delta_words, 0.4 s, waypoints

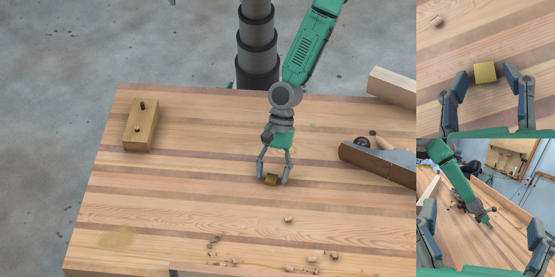R -109 1117 1409, 68 7 -73, -73 -3 -68, 116. L 68 1466 1069, -19 77 -60, -95 -1 30, 54. Camera 1481, -5 77 63, 100 7 0

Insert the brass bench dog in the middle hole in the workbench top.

R right 0 tipaway 0 L right 14 up 75 away 42
